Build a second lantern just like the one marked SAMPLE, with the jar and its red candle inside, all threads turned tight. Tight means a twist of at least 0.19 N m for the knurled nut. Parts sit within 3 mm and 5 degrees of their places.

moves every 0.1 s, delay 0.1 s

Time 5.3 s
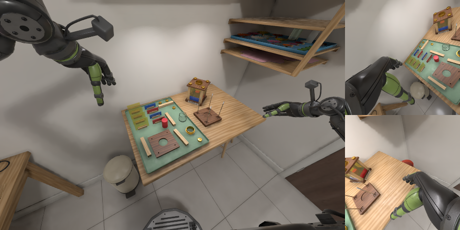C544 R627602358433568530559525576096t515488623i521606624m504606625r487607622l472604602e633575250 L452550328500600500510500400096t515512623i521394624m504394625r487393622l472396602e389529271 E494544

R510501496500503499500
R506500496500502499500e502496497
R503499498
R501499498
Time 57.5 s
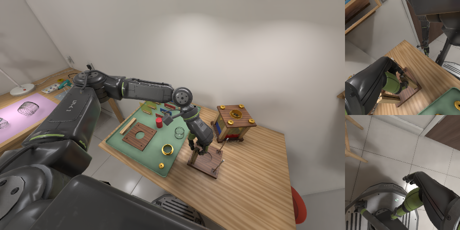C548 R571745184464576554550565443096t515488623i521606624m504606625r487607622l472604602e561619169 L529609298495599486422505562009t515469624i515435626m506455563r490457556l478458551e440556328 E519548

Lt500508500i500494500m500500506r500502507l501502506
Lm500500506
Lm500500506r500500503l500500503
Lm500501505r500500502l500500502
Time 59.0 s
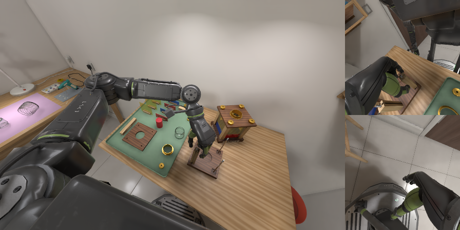C548 R571745184464576554551565443096t515488623i521606624m504606625r487607622l472604602e561619169 L529609298491599488446505584025t515481624i515425626m506457574r490460566l478461559e447558329 E519548

L501499498500541500500
L500499498500541500500e543499496
L499499498500541500500
L499500498500541500500
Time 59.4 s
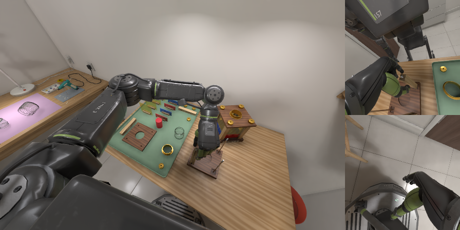C548 R571746184464576554550565443096t515488623i521606624m504606625r487607622l472604602e561619170 L529609297486599496507505600025t515481624i515425626m506457574r490460566l478461559e465559328 E519548

L498500498501541500500e535490492
L498499499501539500500e532480491
L499499499500524501500
L499500500500508501500
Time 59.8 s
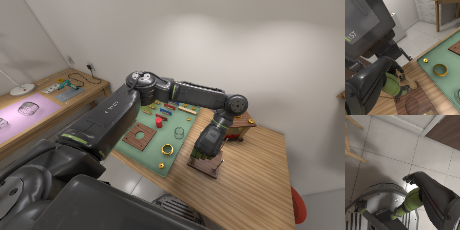C548 R571746184464576554550565443096t515488623i521606624m504606625r487607622l472604602e561619170 L528609297486599505560505580025t515481624i515425626m506457574r490460566l478461559e480555325 E519548

L498500501
hold
hold
hold
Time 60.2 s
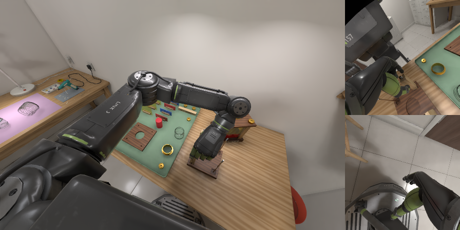C548 R571746184464576554550565443096t515488623i521606624m504606625r487607622l472604602e561619170 L528609297485599505562505578025t515481624i515425626m506457574r490460566l478461559e482554324 E519548

Lt500495500i500506500
hold
Li500506500
Lt500496500i500506500
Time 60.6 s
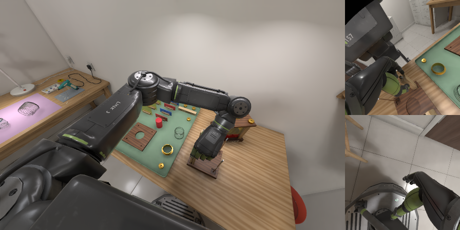C548 R571746184464576554550565443096t515488623i521606624m504606625r487607622l472604602e561619170 L528609297485599505562505578019t515477624i515430626m506457574r490460566l478461559e482554324 E519548

Li500506500
Lt499497500i500506500
Lt499496500i500507500
Lt500496500i501506500
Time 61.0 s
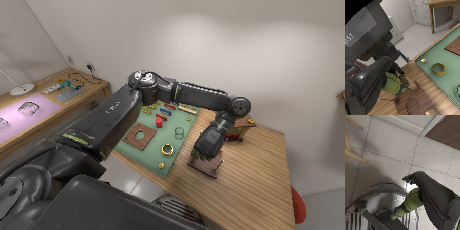C548 R571746184464576554550565443096t515488623i521606624m504606625r487607622l472604602e561619170 L528609297485599505562505578012t515474624i515437626m506457574r490460566l478461559e482554324 E519548

Lt500496500i501507500
Lt501495499i501508498
Lt502481494i503520492m500500498r500499498l501500498
Lt504469488i506530484m500500497r500500497
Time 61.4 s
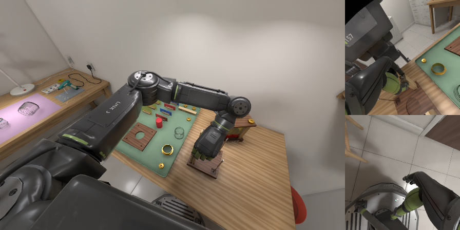C548 R571746184464576554550565443096t515488623i521606624m504606625r487607622l472604602e561619170 L528609297485599505562505578008t515472625i516441626m506457574r490460566l478461559e482554324 E519548

Lt504466485i507532482m500500497l501500497
Lm500500497r500500497
Lm500500497r500500497l501500498
Lm500500497l501500498
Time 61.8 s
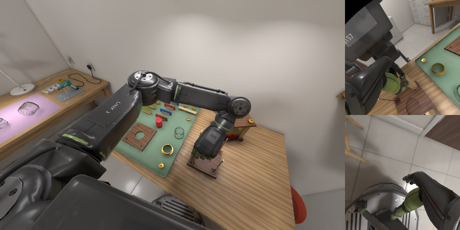C548 R571746184464576554550565443096t515488623i521606624m504606625r487607622l472604602e561619170 L528609297485599505562505578006t515470624i516442625m507456570r490460562l479461556e482554324 E519548

Lm500500497r500500497l500500498
L499498501500487499500
L500495501500465499500m500500497r500499497l500500498e474498509
L499494502500455500500e464498510
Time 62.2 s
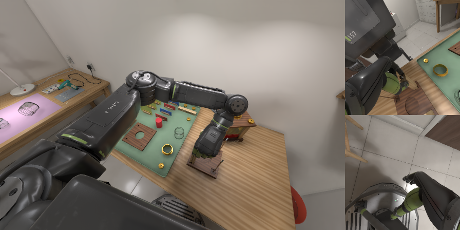C548 R571746184464576554550565443096t515488623i521606624m504606625r487607622l472604602e560619170 L528609297485599503550504587006t515470624i516442625m507456567r490460559l479460554e480555325 E519548

L499495503500459500500m500500497r500499498l500499498e464499508
L500497502500463500500e465500506
L500497502500465500500
L499497502499465500500m500499498r500499499l500499499e463498503
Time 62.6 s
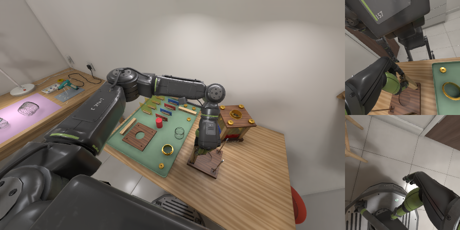C548 R571746184464576554550565443096t515488623i521606624m504606625r487607622l472604602e561619170 L529607298485599495491504599006t515470624i516442625m507456564r490459557l478460552e466554329 E519548

L498497502500465499500
L498497502500465499500
L498497502500466500500r499499499e465491498
L498497501500466500500
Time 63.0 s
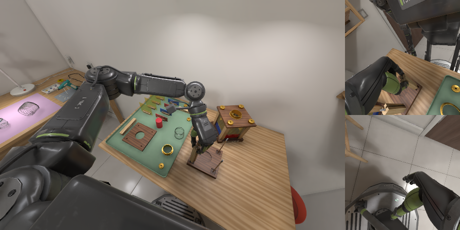C548 R571746184464576554550565443096t515488623i521606624m504606625r487607622l472604602e561619170 L529607298491599488442504581006t515470624i516442625m507455562r490458556l478459551e450553329 E519548

L498497501500466500500
L498498501500474499500e477487495
L499498500500487499500
L499499500
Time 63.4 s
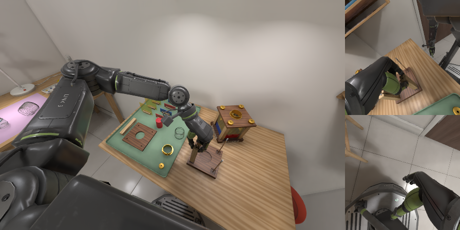C548 R571746184464576554551565443096t515488623i521606624m504606625r487607622l472604602e561619170 L529606298497599485413505550006t515470624i516442625m507455562r490458556l478459551e438548328 E519548

hold
hold
L500501500
L500502500
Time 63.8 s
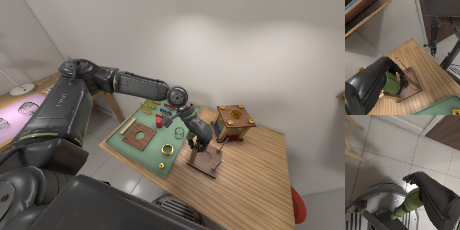C548 R571746184464576554550565443096t515488623i521606624m504606625r487607622l472604602e561619170 L528606298497599485413505549006t515470624i516442625m507455562r490458556l478459551e437547327 E519548

L500503501
L500503501
hold
hold
